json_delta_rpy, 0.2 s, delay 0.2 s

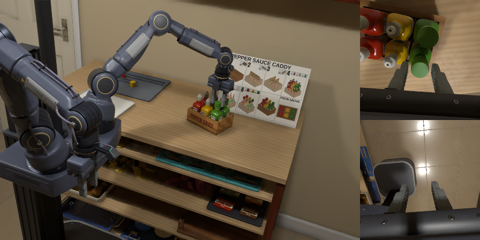R 350 -330 241, 0 0 -100, 0 -100 0, 40. L 471 522 149, -1 0 -100, 97 -25 -1, 40. Base. Camera 857 -1023 962, -30 81 -50, 92 38 7

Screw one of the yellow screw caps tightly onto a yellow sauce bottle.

{"right": {"position": {"x": -0.2, "y": -0.5, "z": -0.1}}, "left": {"position": {"x": -28.0, "y": 27.6, "z": 10.2}, "rotation": {"roll": 0.1, "pitch": -0.1, "yaw": 11.2}}}
